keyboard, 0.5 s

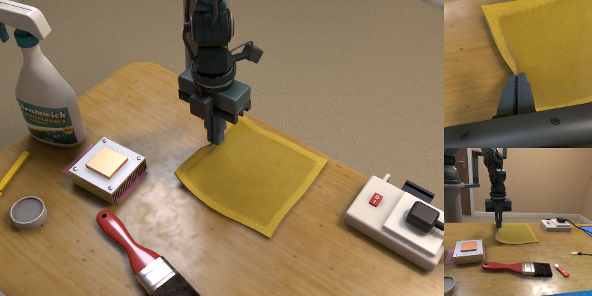R 4 628 582, 4 100 -3, 82 -5 -57, 2. Camera 1423, 2 75 66, 100 -2 0

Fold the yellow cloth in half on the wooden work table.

> d68 r11 s48 i6 j8 x2
